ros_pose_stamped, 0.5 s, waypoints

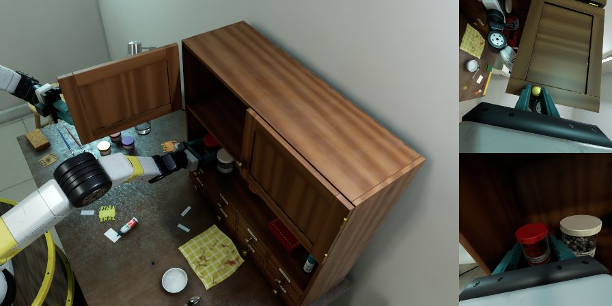R 908 -21 966, 96 13 -26, 14 -99 0, 70. L 502 82 1222, 35 -94 1, 0 1 100, 24. Camera 392 -800 1989, 40 53 -75, 82 -57 5
right_pose: {position: {x: 0.9080, y: -0.0208, z: 0.9660}, orientation: {x: -0.791, y: -0.053, z: -0.608, w: 0.044}}
right_gripper: {position: 0.0700}
left_pose: {position: {x: 0.5018, y: 0.0816, z: 1.2220}, orientation: {x: 0.694, y: 0.128, z: 0.124, w: 0.698}}
left_gripper: {position: 0.0236}

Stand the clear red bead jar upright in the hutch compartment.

right_pose: {position: {x: 0.9013, y: -0.0235, z: 0.9720}, orientation: {x: -0.791, y: -0.053, z: -0.608, w: 0.043}}
right_gripper: {position: 0.0540}
left_pose: {position: {x: 0.5016, y: 0.0822, z: 1.2219}, orientation: {x: 0.695, y: 0.127, z: 0.124, w: 0.697}}
left_gripper: {position: 0.0005}
